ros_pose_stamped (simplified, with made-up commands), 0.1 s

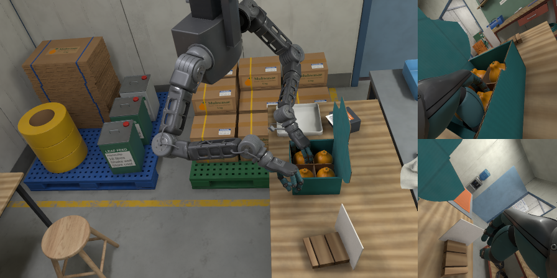R 557 -434 1128, 37 -20 -91, 92 18 34, 14, tips 15 32 124, 24 61 126, 7 61 125, -10 40 66. L 466 -99 911, 17 -9 -98, -88 43 -19, 77, tips 14 1 125, 23 -90 127, 6 -92 126, -10 -43 56. Base. Camera 860 -1213 2227, -46 55 -69, 85 51 -15
right_pose: {position: {x: 0.5566, y: -0.4343, z: 1.1282}, orientation: {x: 0.640, y: 0.737, z: 0.047, w: 0.210}}
right_gripper: {position: 0.0139}
right_thumb: {thumb_x: 0.0149, thumb_y: 0.0325, thumb_z: 0.1242}
right_index: {index_x: 0.0239, index_y: 0.0615, index_z: 0.1255}
right_middle: {middle_x: 0.0066, middle_y: 0.0612, middle_z: 0.1254}
right_ring: {ring_x: -0.0099, ring_y: 0.0402, ring_z: 0.0658}
left_pose: {position: {x: 0.4659, y: -0.0987, z: 0.9109}, orientation: {x: -0.525, y: 0.845, z: -0.083, w: 0.049}}
left_gripper: {position: 0.0771}
left_thumb: {thumb_x: 0.0139, thumb_y: 0.0013, thumb_z: 0.1247}
left_index: {index_x: 0.0233, index_y: -0.0896, index_z: 0.1266}
left_middle: {middle_x: 0.0060, middle_y: -0.0920, middle_z: 0.1255}
left_ring: {ring_x: -0.0099, ring_y: -0.0431, ring_z: 0.0557}
base: {forward: 0.0000, left: 0.0000, turn_left: 0.000}

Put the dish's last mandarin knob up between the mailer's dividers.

right_pose: {position: {x: 0.5569, y: -0.4340, z: 1.1282}, orientation: {x: 0.641, y: 0.737, z: 0.047, w: 0.210}}
right_gripper: {position: 0.0140}
right_thumb: {thumb_x: 0.0150, thumb_y: 0.0322, thumb_z: 0.1243}
right_index: {index_x: 0.0239, index_y: 0.0618, index_z: 0.1255}
right_middle: {middle_x: 0.0067, middle_y: 0.0613, middle_z: 0.1255}
right_ring: {ring_x: -0.0099, ring_y: 0.0401, ring_z: 0.0653}
left_pose: {position: {x: 0.4660, y: -0.0971, z: 0.9447}, orientation: {x: -0.526, y: 0.845, z: -0.082, w: 0.050}}
left_gripper: {position: 0.0763}
left_thumb: {thumb_x: 0.0138, thumb_y: 0.0007, thumb_z: 0.1257}
left_index: {index_x: 0.0234, index_y: -0.0888, index_z: 0.1261}
left_middle: {middle_x: 0.0060, middle_y: -0.0922, middle_z: 0.1255}
left_ring: {ring_x: -0.0099, ring_y: -0.0432, ring_z: 0.0557}
base: {forward: -0.0001, left: -0.0001, turn_left: 0.000}
